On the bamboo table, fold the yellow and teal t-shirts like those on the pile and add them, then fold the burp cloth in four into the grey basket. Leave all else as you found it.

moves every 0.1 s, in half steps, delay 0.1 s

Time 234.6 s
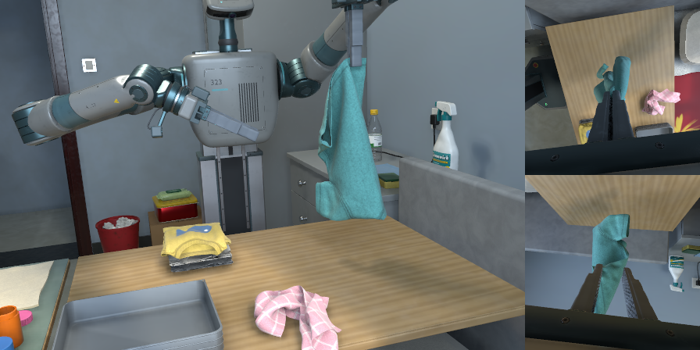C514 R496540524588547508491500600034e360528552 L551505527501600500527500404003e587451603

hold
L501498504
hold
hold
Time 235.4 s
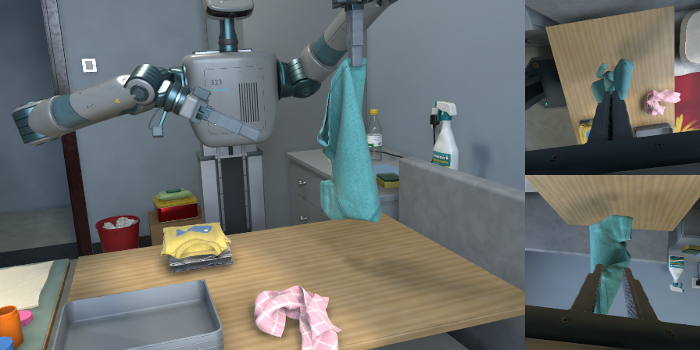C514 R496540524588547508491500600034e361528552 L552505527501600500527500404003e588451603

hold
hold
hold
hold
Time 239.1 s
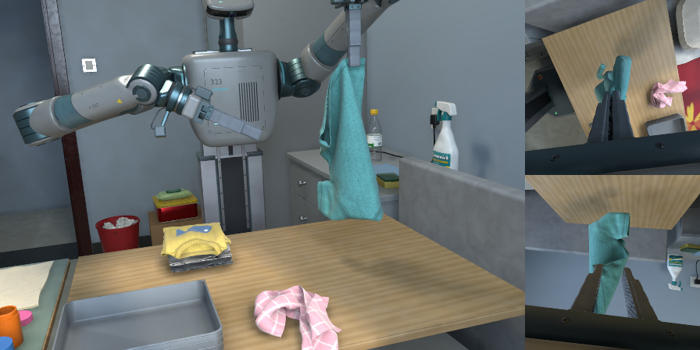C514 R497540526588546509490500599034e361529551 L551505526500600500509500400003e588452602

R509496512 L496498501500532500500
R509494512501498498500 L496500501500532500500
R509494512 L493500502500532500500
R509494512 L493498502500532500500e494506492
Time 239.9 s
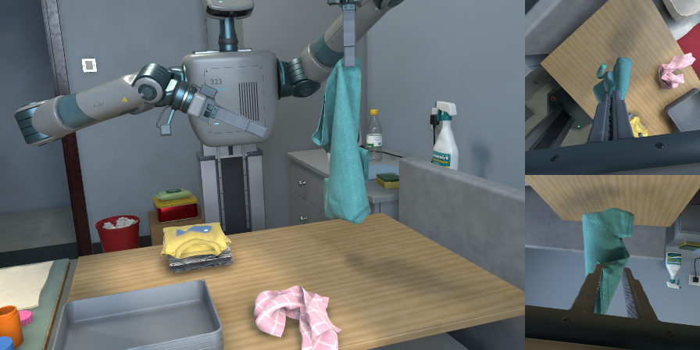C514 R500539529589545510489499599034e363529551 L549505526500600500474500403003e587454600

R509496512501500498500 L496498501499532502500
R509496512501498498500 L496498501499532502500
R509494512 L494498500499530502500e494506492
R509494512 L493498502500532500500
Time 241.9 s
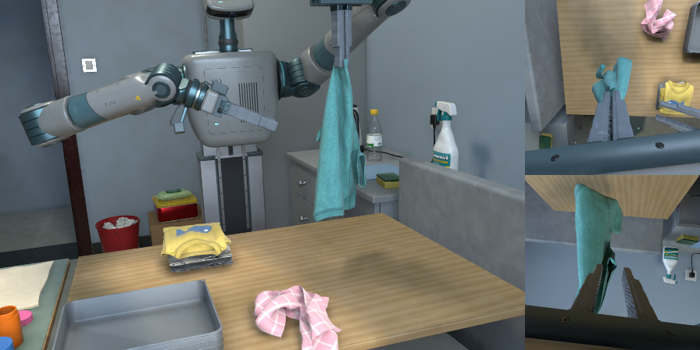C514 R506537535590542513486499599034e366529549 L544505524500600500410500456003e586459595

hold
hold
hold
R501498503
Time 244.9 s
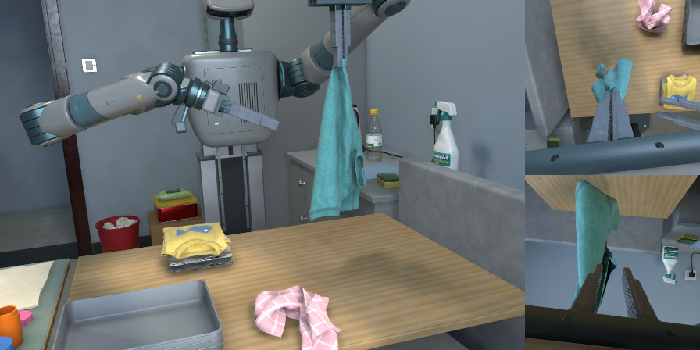C514 R507537536590542513486499599034e367529548 L543505524500600500406500465003e586459595

hold
hold
hold
hold
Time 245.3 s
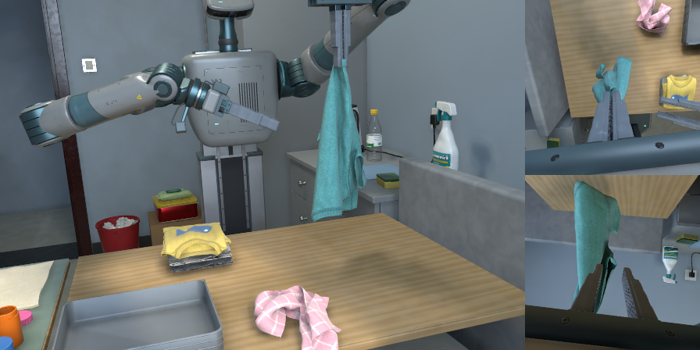C514 R507537536590542513486499599034e367529548 L543505524500600500406500465003e586459595

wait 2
R509498503
R518500504498498499503
R530500506498496499500
R540502506499494497500
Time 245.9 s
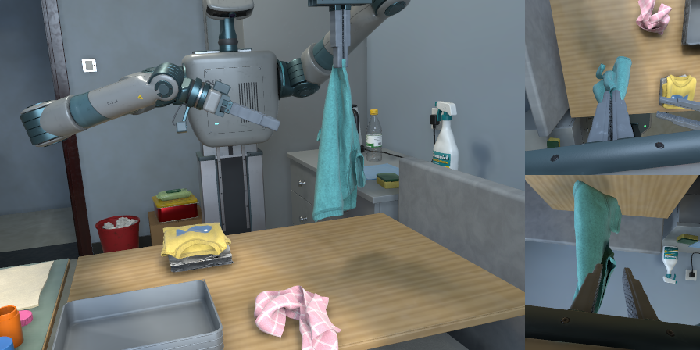C514 R508537536590542513486500599037e368529548 L543505524500600500406500465003e586459595

R546504508501494498500e543506481
R550506507501494498500
R550506509501494498500
R550506509498494499500
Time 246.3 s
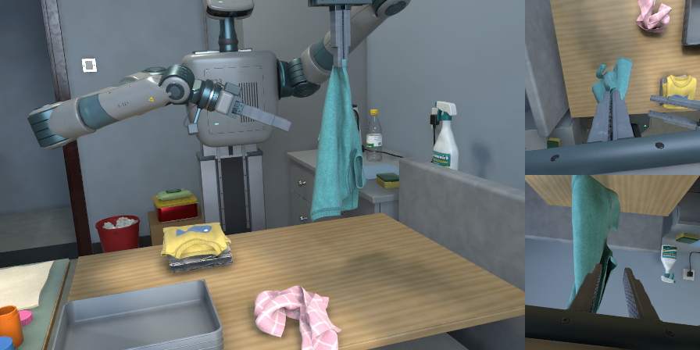C514 R515537537590541516483500598037e374530545 L543505524500600500406500465003e586459595

R549508511498494499500
R549510511498494499500
R548512513
R547512512
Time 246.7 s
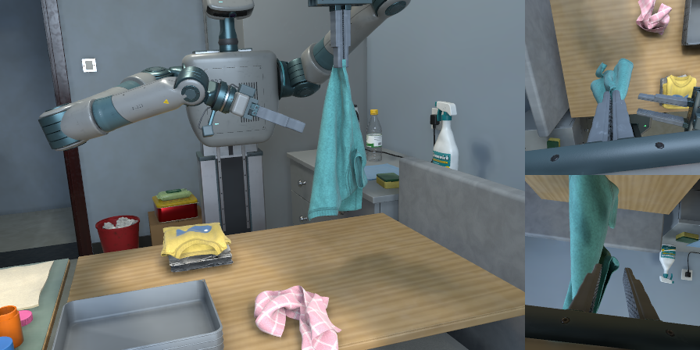C514 R522539538589541519479501598037e381531543 L543505524500600500406500465003e586459595

R547514512
R545516512
R544518513e541508491
R542520513e539508492
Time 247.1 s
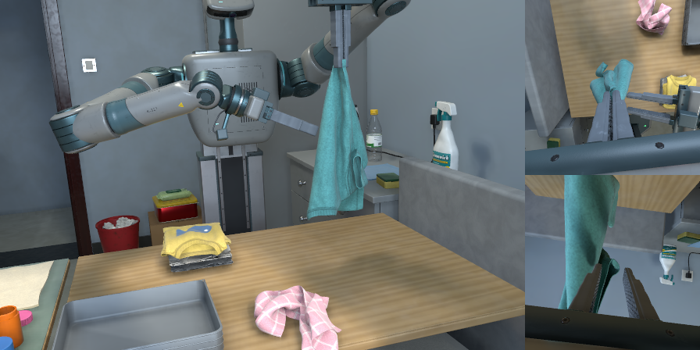C514 R530541540589541520478501598037e388533541 L543505524500600500406500465003e586459595

R536518511e536510494
R529514508e527508495
R517508506e516506497
Re509504499
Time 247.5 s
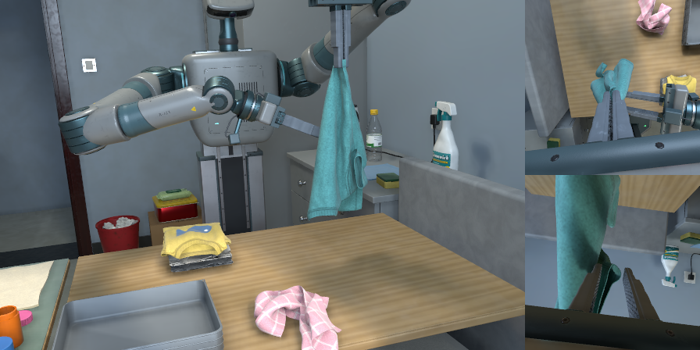C514 R536545541589541520478501598037e394534540 L544505524500600500406500465003e586459595

hold
hold
hold
hold
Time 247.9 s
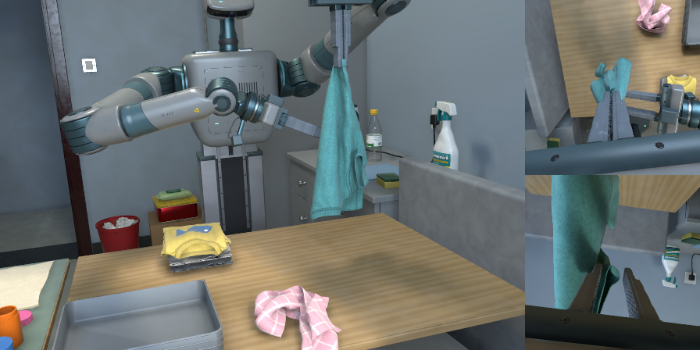C514 R537545541589541520478501598037e394534540 L543505524500600500406500465003e586459595

hold
hold
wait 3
R501494503500500500487
R503490503500500500472
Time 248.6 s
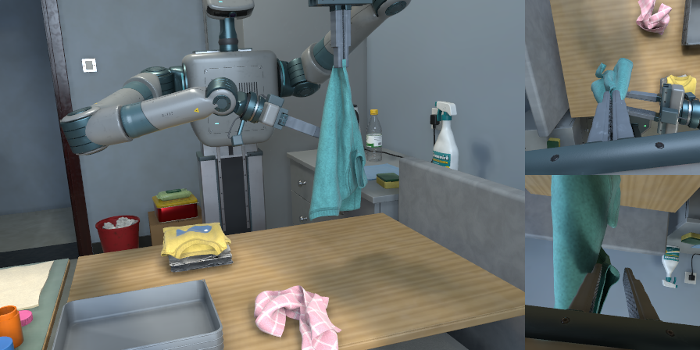C514 R537545541589541520478501598037e394534540 L544505524500600500406500465003e586459595

R505488504
R503490503
R503492503
hold
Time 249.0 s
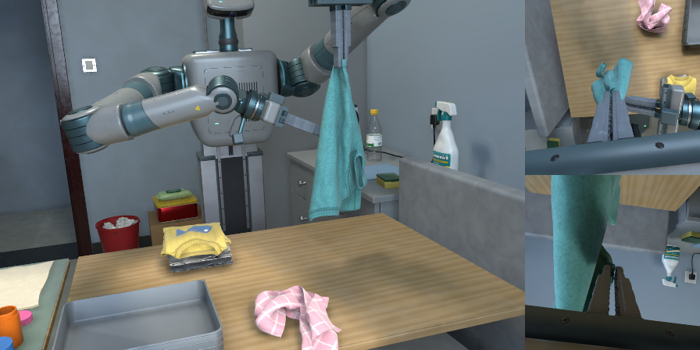C514 R538544541589541520478501598008e395533539 L544505524500600500406500465003e586459595

hold
R499498502500500500495
hold
hold
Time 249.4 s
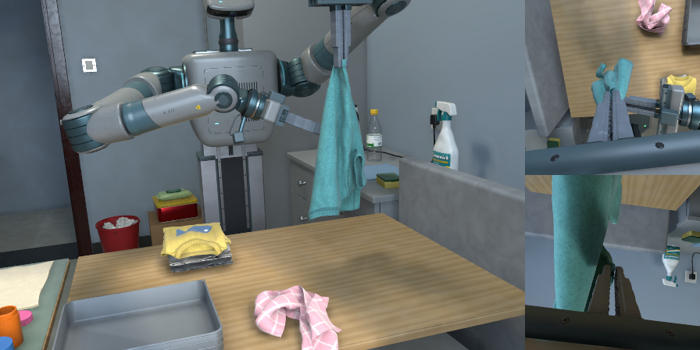C514 R538544541589541520478501598008e395533539 L544505524500600500406500465003e586459595

hold
hold
R499498504
hold
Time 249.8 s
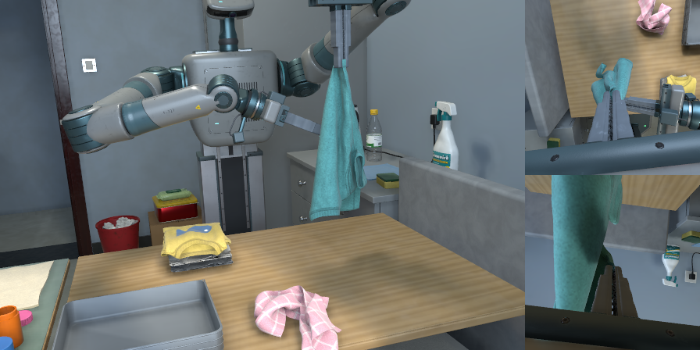C514 R538544541589541520478500598003e395533539 L544505524500600500406500465003e586459595

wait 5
R494498500499500504500 L503500497500494500500
R486496497497500508500 L509500493498488499500
R479494493497500514500 L516502484498476499500
R473490486495498520500 L522504480496468499500
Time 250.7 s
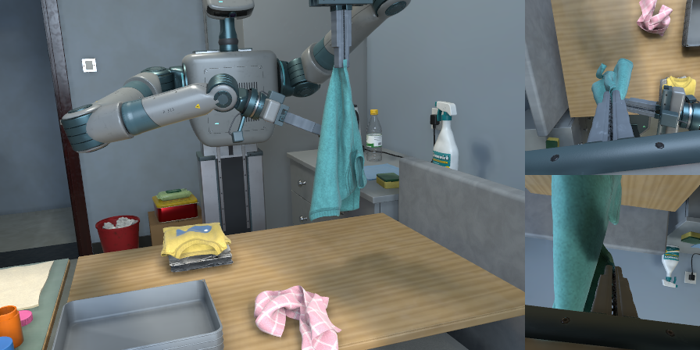C514 R538544541589542520478501598003e395532539 L544505523500600500407500463003e586459595

R470488483494498523500 L527506478496462499500
R468486478493498525500 L530506477496460499500
R468486476493500527500e508436494 L531506479496460499500e495502496
R469484474493500527500e511436493 L529508483496460501500e498502495
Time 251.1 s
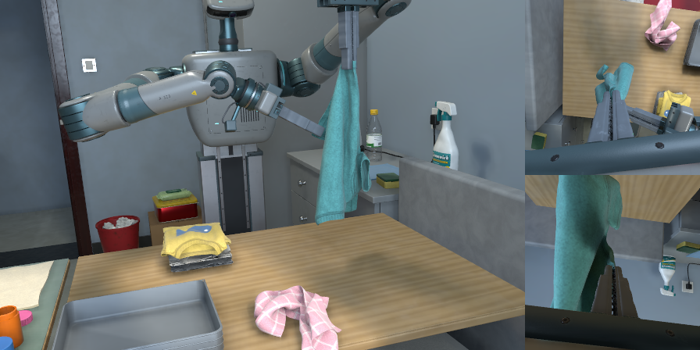C514 R533542538583552519477501597003e395525538 L548506519500600498416499446003e586460594

R470482472493500527500e517436495 L528508487496458499500e500502500
R470482470493500527500e521440495 L529510489496458501500e503506497
R472480465494500530500e529438495 L532510492496458501500e506506500
R474480461492498533500e537434496 L534512495496458501500e510508501
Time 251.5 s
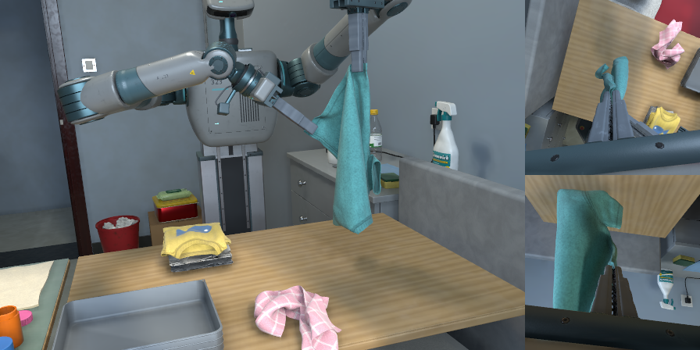C514 R528540534575564517477501597003e396514537 L553508516501600497430498428003e586460595

R474476455492498535500 L535512497496458501500e513508505
R476474449490498535500 L536516500497458501500e513508505
R477470445490500535500 L536516500497460501500e515508505
R478470443490500535500 L534518499497460501500e515508505
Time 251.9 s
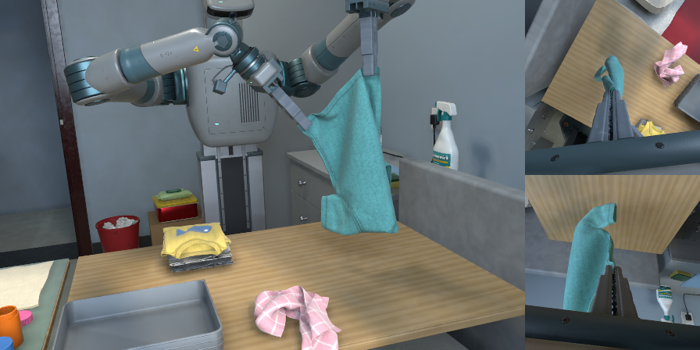C514 R524537526562577515476501597003e402504537 L558510515501600495449496414003e589461596

R481470445490500535500 L530518500496460501500
R485470446490500535500 L527518501496458501500
R490470450488500534500 L522518499495458502500
R493472455486500533500 L520518498497458503500
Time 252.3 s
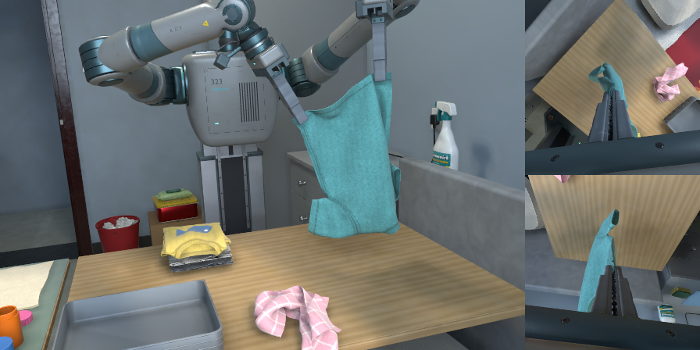C514 R522533518548587511475501597003e412493538 L563513515502600494466495406003e592461598

R496472458484500533500 L518520498497458503500
R496474458484500533500 L516520497497460503500
R498474459482502532500 L514520496497460503500e503506499
R499474460482502532500 L511520498497460503500
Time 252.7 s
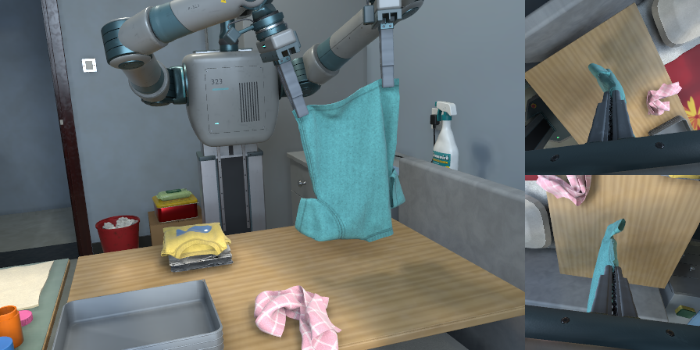C514 R521528510529595504474504597003e425484540 L567517514502600492492492401003e595463599

R499476460482502532500 L510520497495458502500
R501476462483500530500 L507518498495460502500
R501478468484500526500 L505516498497464501500
R500482477488500521500 L503514499497472501500
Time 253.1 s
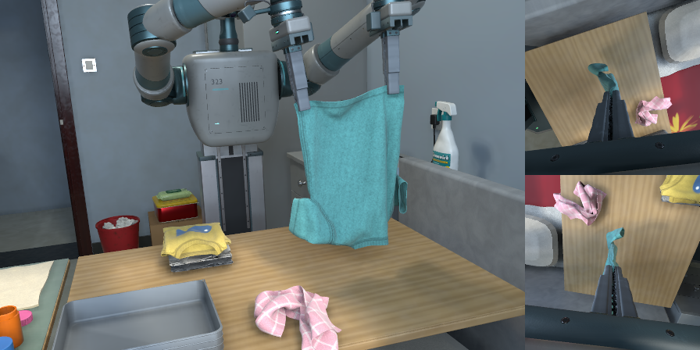C514 R521525503513599496474507596003e439478545 L569521513502600490514490401003e596463600

R498488487491500514500
hold
L497498501500496500500
hold
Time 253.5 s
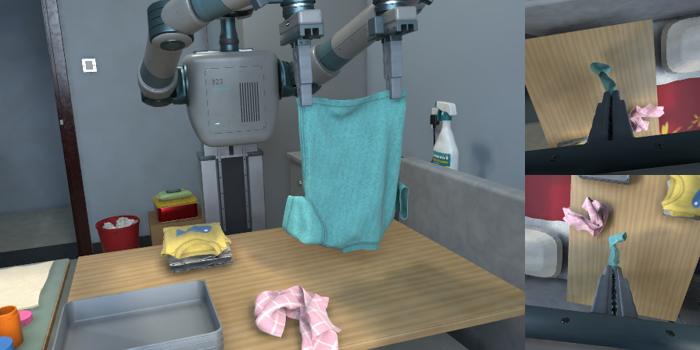C514 R522523499503599490473510596003e448475548 L570523513503599490526489404003e596463600

hold
hold
hold
L497498503
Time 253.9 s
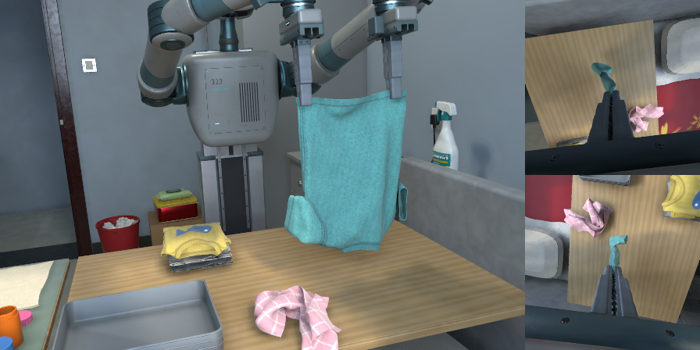C514 R522523499503599490473510596003e448475548 L570523513503599490527490404003e596463600

R494498504 L495496502
L493496502
hold
hold
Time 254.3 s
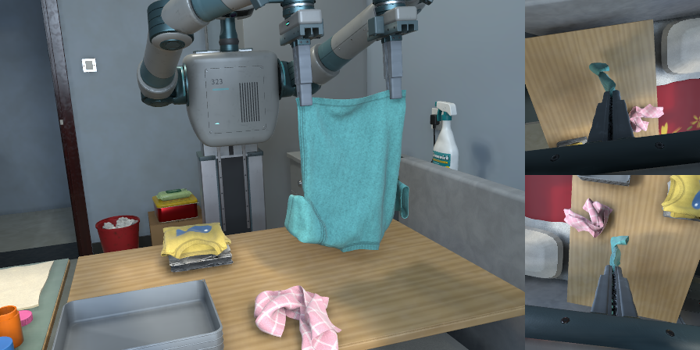C514 R522523499503599490473510596003e447475548 L570523513503599490527490404003e596463600

hold
hold
hold
hold
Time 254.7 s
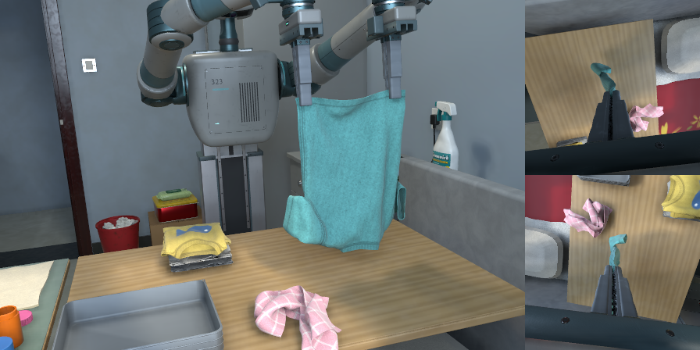C514 R521523499503599490473510596003e447475548 L569523513503599490527490404003e596463600

hold
hold
hold
hold
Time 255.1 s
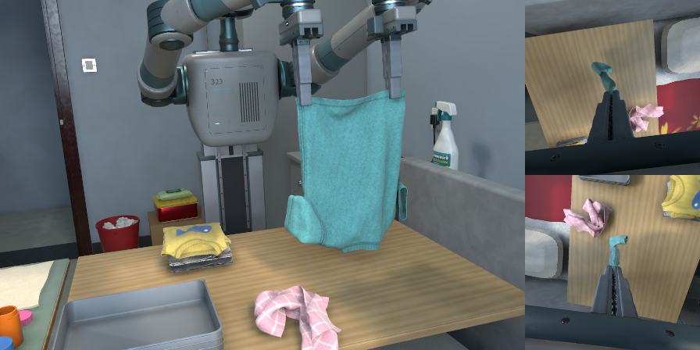C514 R521523499503599490473510596003e447475548 L569523513503599490527490404003e596463600

hold
hold
hold
hold
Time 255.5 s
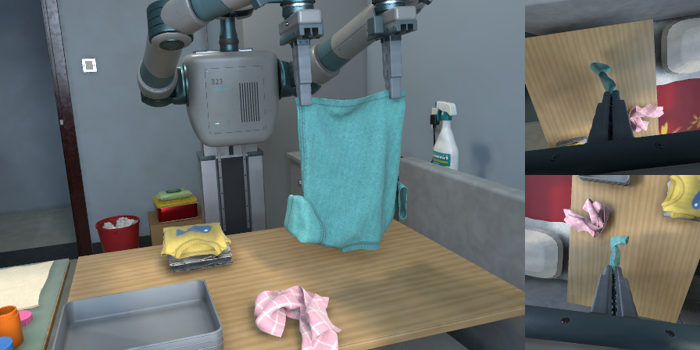C514 R521523499503599490473510596003e447475548 L569523513503599490527490404003e596463600

hold
hold
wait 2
R499500496496500499500 L501500496496500499500
R501504490494500498500 L503504491494500498500
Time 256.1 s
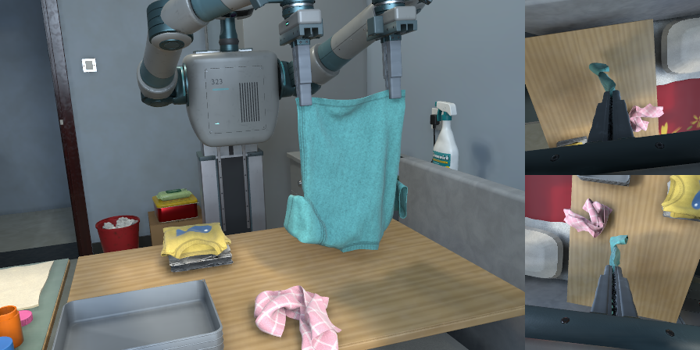C514 R521523499503599490473510596003e447475548 L569523513503599490527490404003e596463600

R505510479491500497500 L509510480491500497500
R508514471487500495500 L514514473486500497500e503508497
R510516465483500494500 L516516467482500496500
R510516465483500494500e501508496 L516516466480500495500
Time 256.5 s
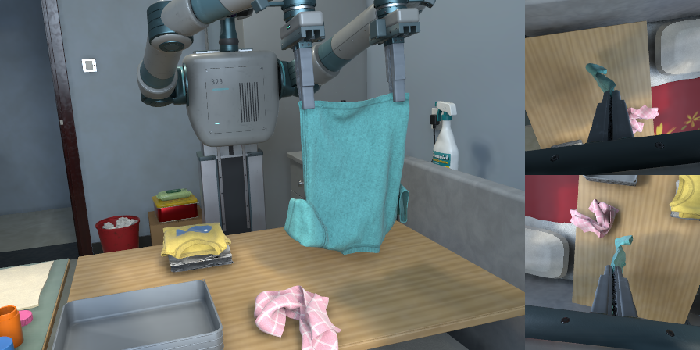C514 R523525496504599485473516595003e447476548 L571525509504599485526484405003e597464600

R513516464483500494500 L516514466480500495500
R513514464482502496500 L516516466482500496500
R513516464480500495500 L518516466482498496500
R511516464480500495500 L518516466483498494500
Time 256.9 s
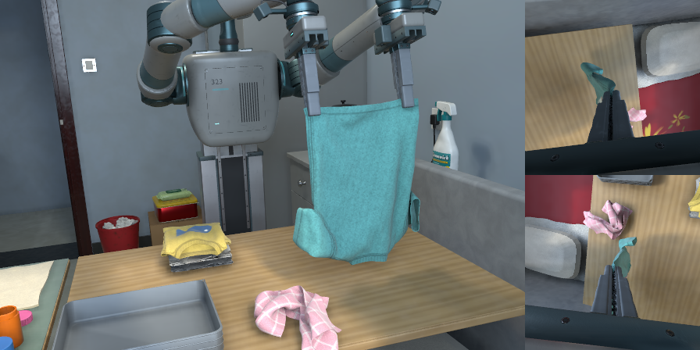C514 R525527490507597476474525593003e447477547 L574527504507597475526475407003e598465601

R509514469485500495500 L514514471485500495500
R506510477489500496500 L510510478487500495500
R503504486492500497500 L505504487
hold
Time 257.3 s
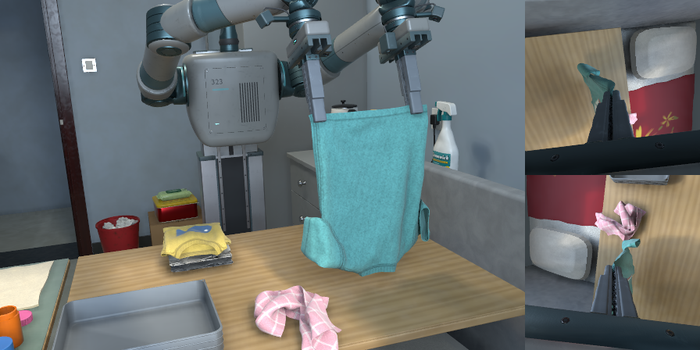C514 R527530485509595469475532591003e446479547 L577530499509595469525467409003e600467601

hold
hold
hold
hold
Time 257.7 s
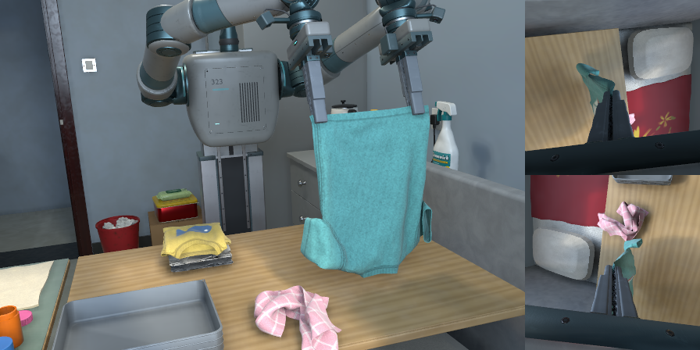C514 R527530484509594467475534591003e446479547 L578530498509594467526466410003e600468601

hold
hold
hold
hold
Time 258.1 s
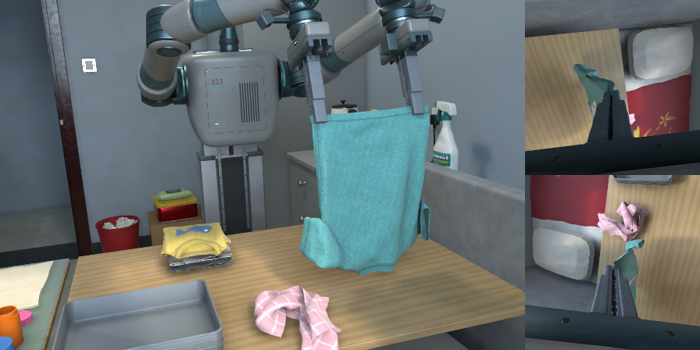C514 R527530484509594467475534591003e446479547 L578530498509594467526466410003e600468601

hold
hold
hold
hold
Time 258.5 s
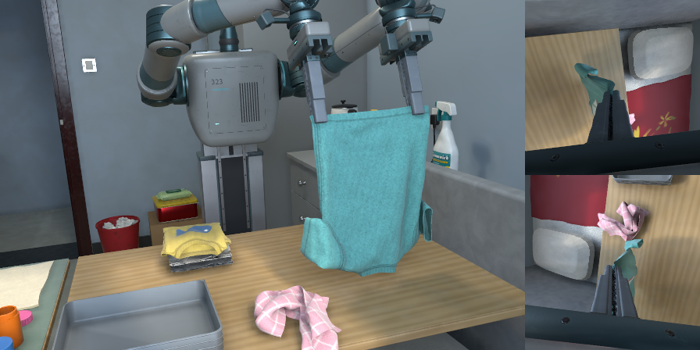C514 R527530484509594467475534591003e446479547 L578530498509594467526466410003e600468601

hold
hold
hold
hold
hold
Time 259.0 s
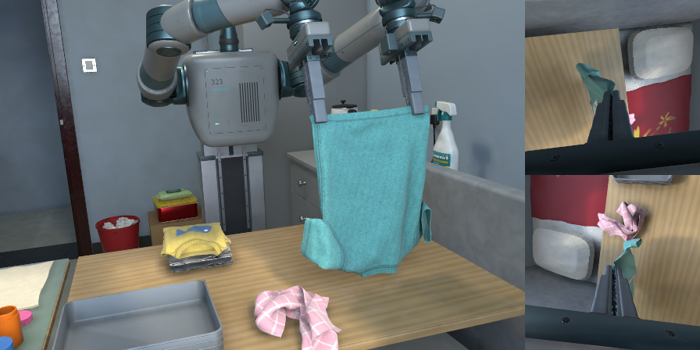C514 R527530484509594467475534591003e446479547 L578530498509594467525466410003e600468601

hold
hold
hold
hold
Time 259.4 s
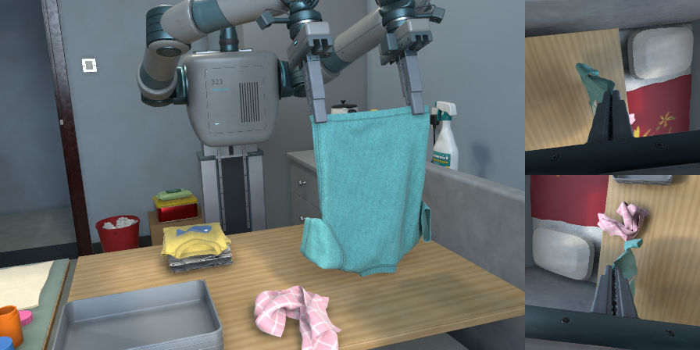C514 R527530484509594467475534591003e446479547 L578530498509594467525466410003e600468601

hold
hold
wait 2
R497500503 L497500503
R497512503 L499510504
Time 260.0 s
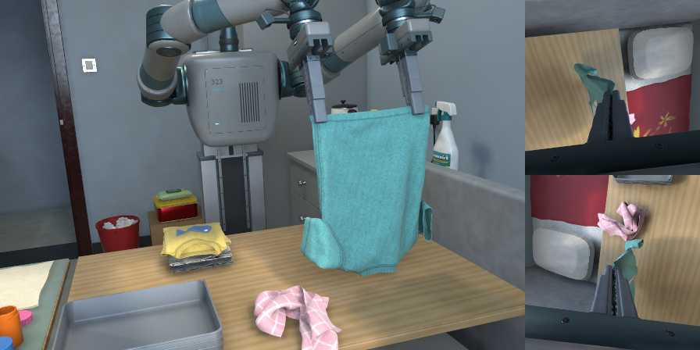C514 R527530484509594467475534591003e446479547 L578530498509594467525466410003e600468601

R496526505 L498524506
R492542516 L497540516e510514501
R487550530 L492550529e518514509
R481546548 L487546548e526508522
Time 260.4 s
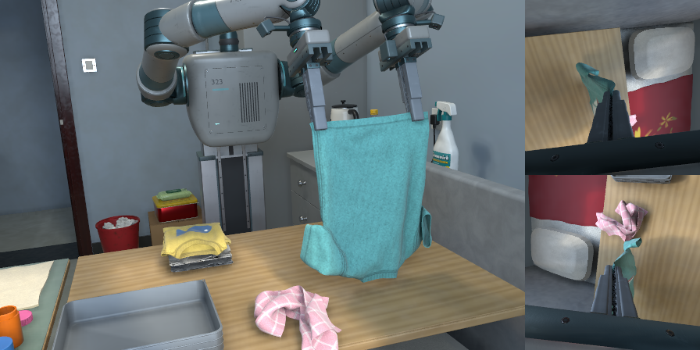C514 R527535485509594467475534591003e445481546 L577535499510594467525466410003e601469601

R477536564e452500487 L481536565e531504532
R476530574 L478528575e530502534
R476528579 L476528579502502501500e530502534
R477534577 L477534577504502501500
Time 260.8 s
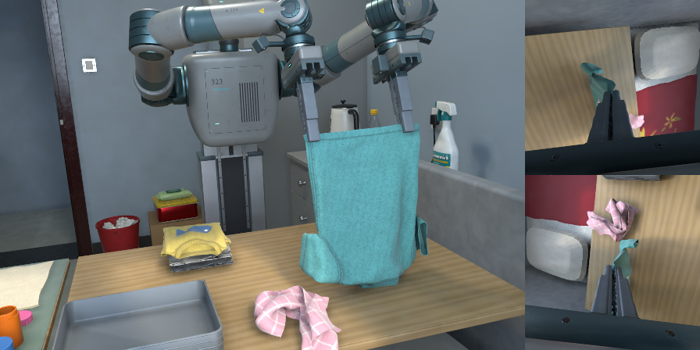C514 R524541494509594466475535590003e437481543 L575541509510594466525465410003e606469607

R478538573504500499500 L478538573
R477544570 L479542571504500501500
R479546571506500500500 L479546571504500501500
R480550569 L480548569504500501500e517512517
